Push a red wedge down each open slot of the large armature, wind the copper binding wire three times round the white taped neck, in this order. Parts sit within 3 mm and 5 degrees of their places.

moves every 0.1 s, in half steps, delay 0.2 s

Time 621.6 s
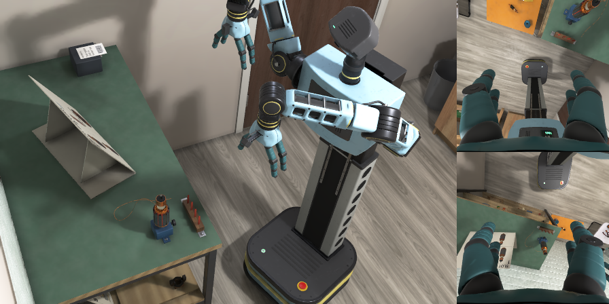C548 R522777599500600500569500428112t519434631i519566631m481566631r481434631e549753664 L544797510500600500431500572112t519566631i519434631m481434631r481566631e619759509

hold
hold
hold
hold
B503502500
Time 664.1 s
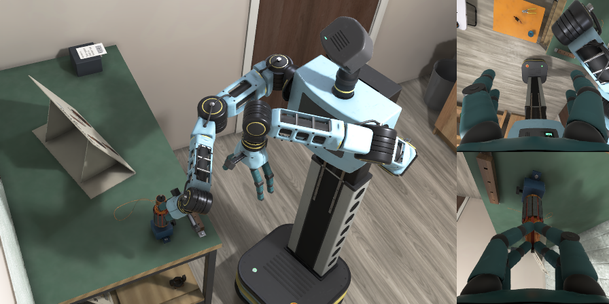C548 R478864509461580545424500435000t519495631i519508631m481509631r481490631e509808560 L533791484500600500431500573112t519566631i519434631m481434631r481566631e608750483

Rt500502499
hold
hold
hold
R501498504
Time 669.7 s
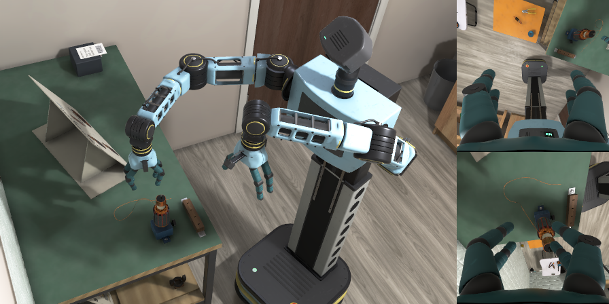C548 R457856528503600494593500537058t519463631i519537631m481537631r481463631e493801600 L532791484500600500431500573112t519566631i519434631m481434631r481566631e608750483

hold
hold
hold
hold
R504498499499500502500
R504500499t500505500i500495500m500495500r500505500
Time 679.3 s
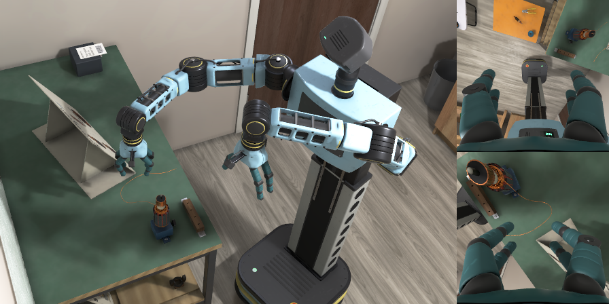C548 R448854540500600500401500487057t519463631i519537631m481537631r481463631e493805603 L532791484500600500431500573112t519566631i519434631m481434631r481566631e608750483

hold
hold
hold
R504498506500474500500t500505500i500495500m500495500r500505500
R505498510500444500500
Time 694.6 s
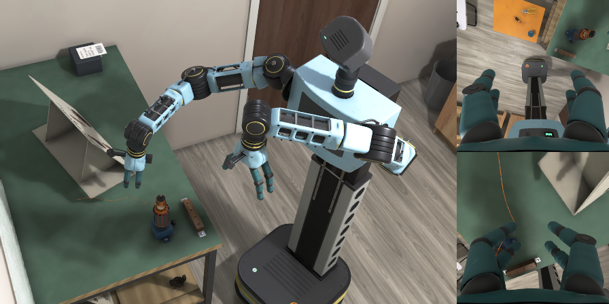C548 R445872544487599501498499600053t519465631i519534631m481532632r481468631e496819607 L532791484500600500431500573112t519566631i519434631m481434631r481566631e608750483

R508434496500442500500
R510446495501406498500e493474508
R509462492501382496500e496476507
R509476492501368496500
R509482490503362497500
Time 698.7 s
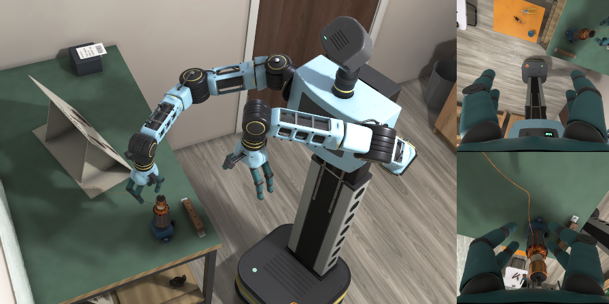C548 R457870527500600500570500571045t519470631i519531631m481532631r481469631e494812595 L532791484500600500431500573112t519566631i519434631m481434631r481566631e608750483

R504564501t500505500i500494500m500495500r500506500
R504550501t500505500i500494500m500495500r500506500
R504536501t500504500i500494500m500495500r500506500
Rt500504500i500494500m500495500r500506500
R504506499t500504500i500494500m500495500r500506500
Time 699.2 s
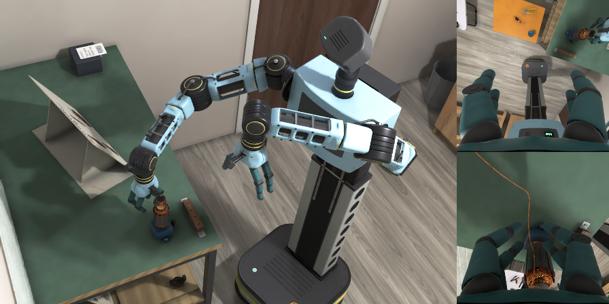C548 R458884527500600500570500572029t519477631i519523631m481525631r481477632e496818593 L532791484500600500431500573112t519566631i519434631m481434631r481566631e608750483

Rt500504500i500494500m500495500r500506500
Rt500504500i500494500m500495500r500506500
Rt500504500i500494500m500495500r500506500
Rt500504500i500494500m500495500r500506500
Rt500504500i500494500m500495500r500506500
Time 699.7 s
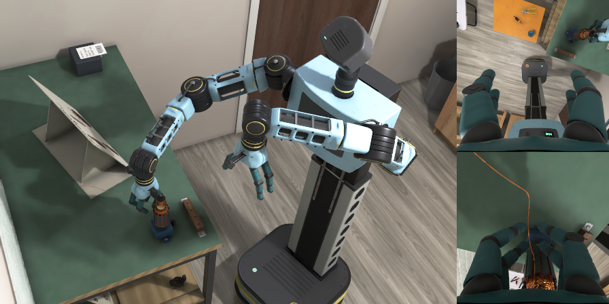C548 R458886527500600500570500572015t519483631i519514631m481517631r481486632e496819593 L532791484500600500431500573112t519566631i519434631m481434631r481566631e608750483

Rt500504500i500494500m500495500r500506500
Rt500504500i500494499m500495500r500506499
Rt500504500m500495500
R505498504t500504500i500498500m500495500
R512498514500502500500t500505500m500495500r500501500
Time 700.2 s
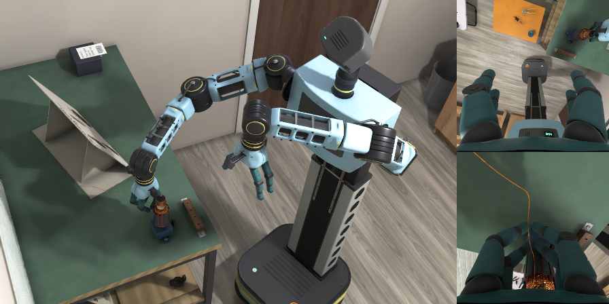C548 R458886527500600500570500572000t519490631i519506631m481510631r481494631e496819593 L532791484500600500431500573112t519566631i519434631m481434631r481566631e608750483

R521498526499504502500t500505500m500495500
R531498535499510502500t500503498i500493497m500493497r500507497
R541498541499516502500t500505497i500490496m500492496r500509496
R556498542501528498500t500513494i500478489m500480489r500522489e498494558
R570496538501546498500t500520489i500469479m500469480r500532479
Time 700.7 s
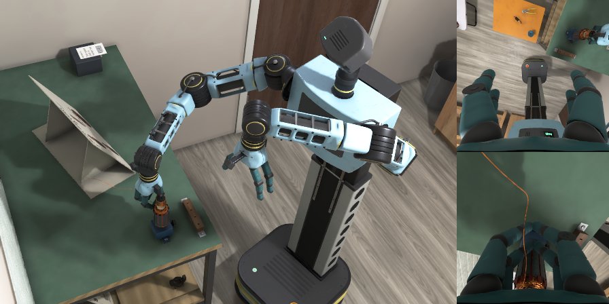C548 R461886531498600499572502569000t519493631i519505632m481507632r481494631e496819598 L532791484500600500431500573112t519566631i519434631m481434631r481566631e608750483

R591492526501576496500t500523486i500466475m500466476r500534475
R604488509499602497500t500522487r500533476
R611486484499624497500
R606486459499636497500m500467476
R590488431499642497500
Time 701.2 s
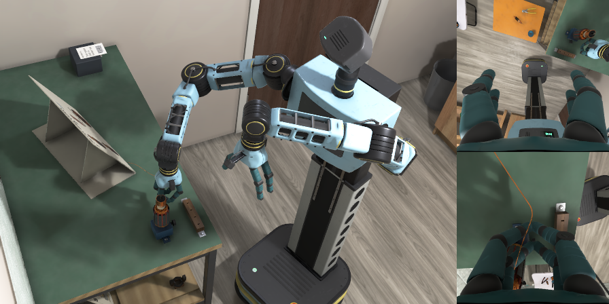C548 R478885537498600499596502527000t519494630i519504631m481506631r481497631e496818610 L532791484500600500431500573112t519566631i519434631m481434631r481566631e608751483

R571490412499642497500e507524416
R546494397499642497500
R523496392498644499500
R498498390496644501500
R476496395495644503500
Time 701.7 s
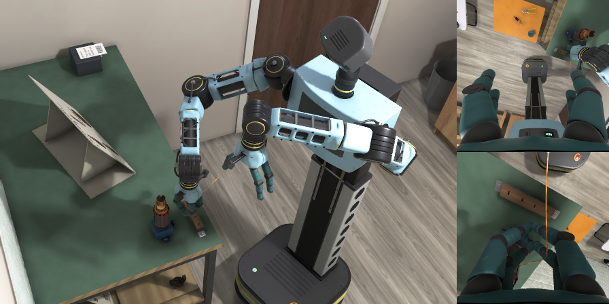C548 R493883520499600500572501430000t519494630i519504631m481506631r481497631e497823599 L532791484500600500431500573112t519566631i519434631m481434631r481566631e608751483

R453496405490642505500
R434496417487642508500
R416498435484642510500
R403498456480642508500e522482440
R396498478479642508500e516480459
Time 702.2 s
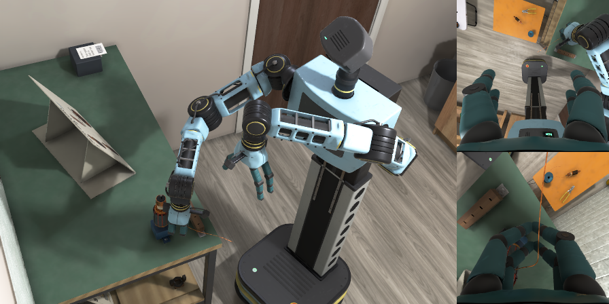C548 R485883499497600497474497404000t519494630i519504631m481506631r481497631e503825577 L532791484500600500431500573112t519566631i519434631m481434631r481566631e608750483

R392498502477642505500e506478475
R393496526476642503500e499486491
R396496546475640498500
R406496568478640495500
R419498585480642491500
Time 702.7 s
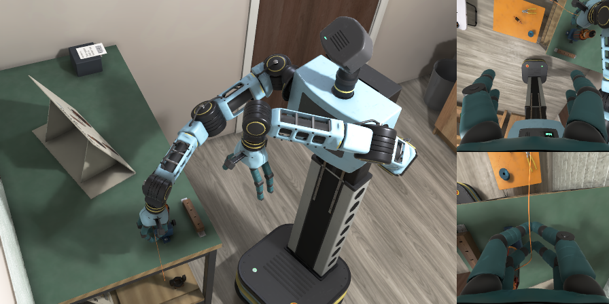C548 R463883497488599492404487476000t519494630i519504631m481506631r481497631e507822568 L533791484500600500431500573112t519566631i519434631m481434631r481566631e608750483

R438498600483642486500
R461500611487640483500
R487498622491636482500e473526596
R514498625497624482500
R543498619502600482500
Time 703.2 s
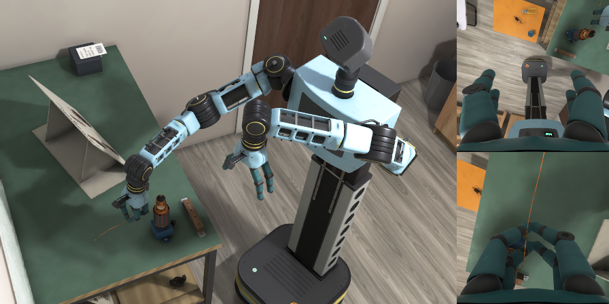C548 R448883516489599491431498573000t519494630i519504631m481506631r481497631e502824579 L532791484500600500431500573112t519566631i519434631m481434631r481566631e608750483

R566498606506574483500
R586498585507546485500
R593500562508526488500
R594500539
R587500522504504493500
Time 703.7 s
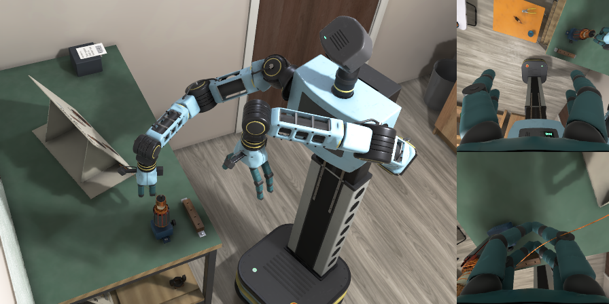C548 R459883538496600497487502599000t519494630i519504631m481506631r481497631e500831604 L532791484500600500431500573112t519566631i519434631m481434631r481566631e608750483

R573500509
R554500503
Re499498504
R515498501
R506498500
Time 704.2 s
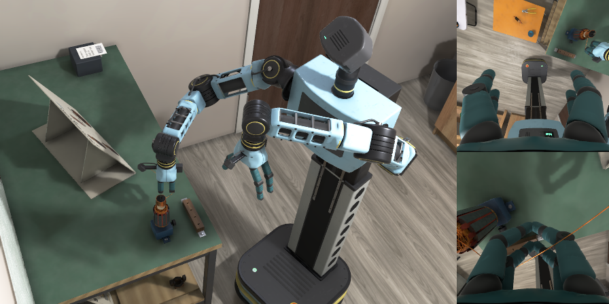C548 R474883542499600500490500600000t519494630i519504631m481506631r481497631e503833613 L532791484500600500431500573112t519566631i519434631m481434631r481566631e608750483

hold
hold
R499498502t500520488i500469477m500469478r500531478
R495498503t500506496i500486490m500485490r500514490
R490496505t500484501i500515500m500513500r500485500
R489496507t500472501i500529500m500530500r500471500
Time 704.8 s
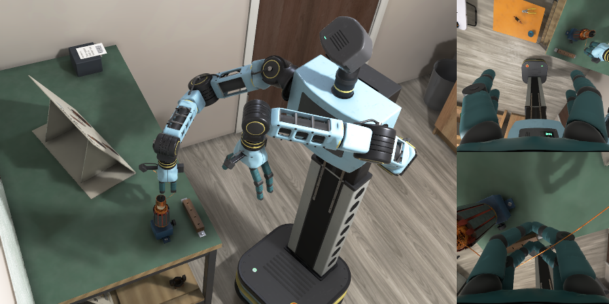C548 R474883542500600500490500600000t519494630i519504631m481506631r481496631e502833614 L532791484500600500431500573112t519566631i519434631m481434631r481566631e608751483

R487490506r500471501
R485484506t500483500i500523500m500521500r500477500
R488474504
R492462504
R492442504
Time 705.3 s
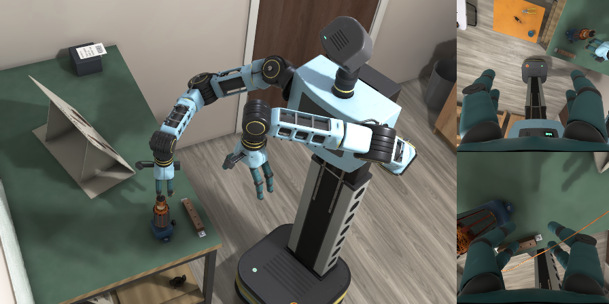C548 R471881543500600500490500599051t519465631i519533631m481535631r481467631e502832614 L532791484500600500431500573112t519566631i519434631m481434631r481566631e608751483

R490420505
R482404509
R475398511
R470404515501500498500
R465414516
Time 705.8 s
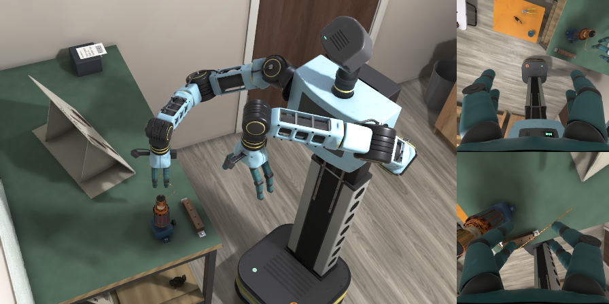C548 R468866545499600500490500599057t519463631i519537631m481537631r481463631e500828614 L532791484500600500431500573112t519566631i519434631m481434631r481566631e608751483

R468436515e485464489
R475456511e488468492
R487476508
hold
hold
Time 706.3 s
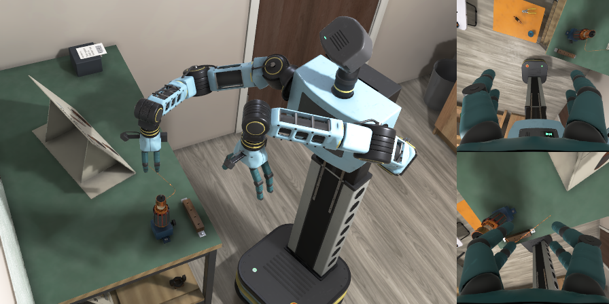C548 R461852548500600500490500599057t519463631i519537631m481537631r481463631e496821612 L532791484500600500431500573112t519566631i519434631m481434631r481566631e608751483

hold
hold
hold
hold
hold
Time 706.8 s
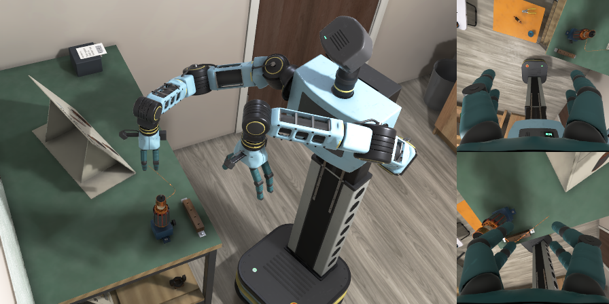C548 R460851548500600500490500599057t519463631i519537631m481537631r481463631e496819612 L532791484500600500431500573112t519566631i519434631m481434631r481566631e608750483

hold
hold
hold
hold
hold
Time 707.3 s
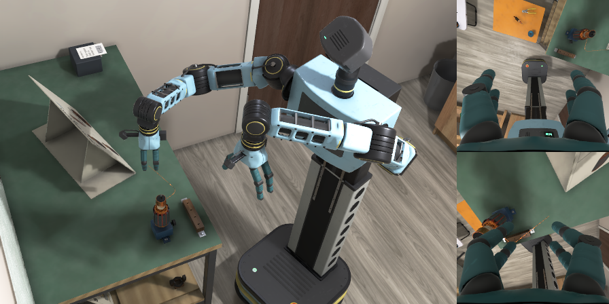C548 R460851548500600500490500599057t519463631i519537631m481537631r481463631e496819612 L532791484500600500431500573112t519566631i519434631m481434631r481566631e608750483

done
